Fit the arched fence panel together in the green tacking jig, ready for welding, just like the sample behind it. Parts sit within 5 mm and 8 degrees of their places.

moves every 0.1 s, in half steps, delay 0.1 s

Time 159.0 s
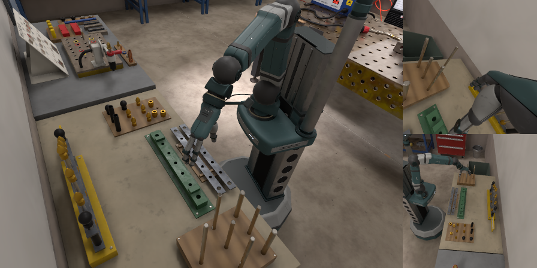C544 R507638380501600499440500420096t515488623i521606624m504606625e572570477

hold
B498500506
B494500520
B488500539
R504498500 B483499553
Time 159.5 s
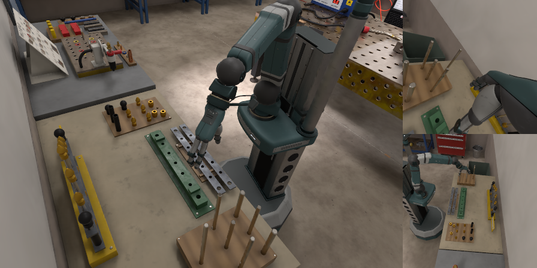C544 R515638377501600499445500417096t515488623i521606624m504606625e575570476

B480499561
B480499560
R500500500 B483499551
B489500536
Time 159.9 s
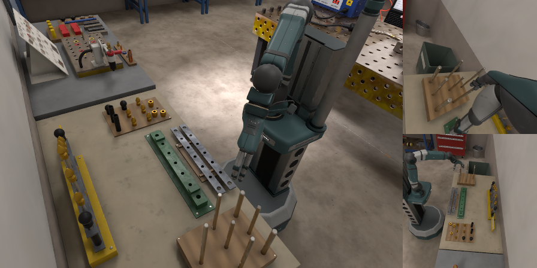C544 R543638369501600500460500408096t515488623i521606624m504606625e585570477

R498502499 B495500516
R496502500
hold
hold
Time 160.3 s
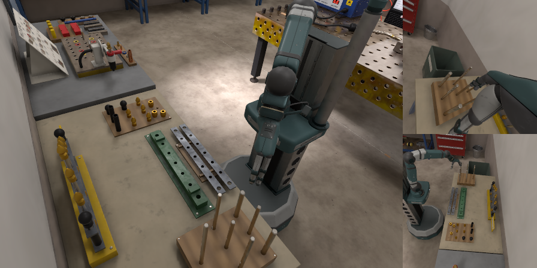C544 R548638368501600500462500407096t515488623i521606624m504606625e586570477

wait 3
Ri501500500m501500500
Ri502500500
Rm502500500
hold
hold
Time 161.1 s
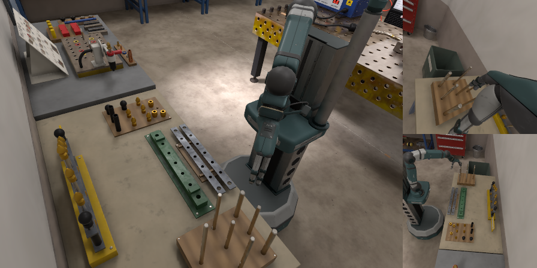C544 R548638368501600500462500407096t515488623i524605624m506606625e586570477

Ri501500500
hold
R498502499t500504501i501494501m500495500
R490514492t500511501i500485501m500488500
R479530484500502500500t500512501i500486501m500488500
R467554477500504500500t500513500i500489500m500488500
R457572474500504500500t500512500i500489500m500488500
